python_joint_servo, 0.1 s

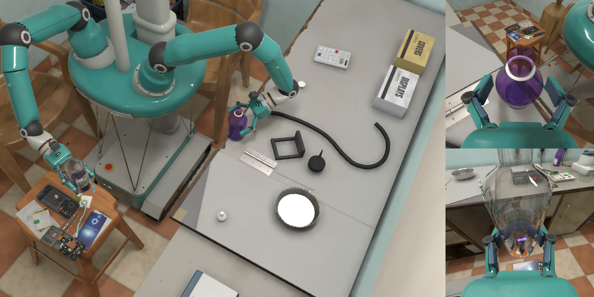R joints -18 63 89 -85 -42 32, 552 200 109, 16 93 -34, 98 -17 0, 58. L joints 110 33 100 -148 -87 10, 64 499 70, 68 -53 -51, -62 -79 0, 96. Torso joints 480. Camera 995 888 1403, -51 -23 -83, -49 87 5
right.servo_j([-0.323, 1.096, 1.560, -1.492, -0.727, 0.565])
right.gripper.move(0.058)
left.servo_j([1.924, 0.576, 1.740, -2.590, -1.521, 0.170])
left.gripper.move(0.096)
torso.move(0.480)

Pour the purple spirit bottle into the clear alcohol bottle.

right.gripper.move(0.048)
left.servo_j([1.924, 0.577, 1.738, -2.590, -1.522, 0.171])
left.gripper.move(0.058)
